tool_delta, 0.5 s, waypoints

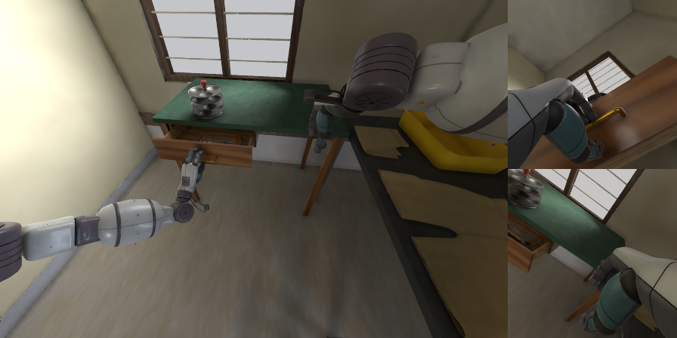R 190 303 422, 1 100 6, 11 -6 99, 55, tips 21 20 153, 30 96 154, 6 96 154. L -246 537 588, 15 13 98, -2 99 -13, 42, tips 21 -26 153, 30 -88 154, 6 -90 154. Base. Head 7 46. Camera 1236, 0 72 70, 100 0 0

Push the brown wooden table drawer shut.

R500501501500500500499t500500500i500500500m500500500 L500491564499499500504t500499500i501491501m500499500 B500500500
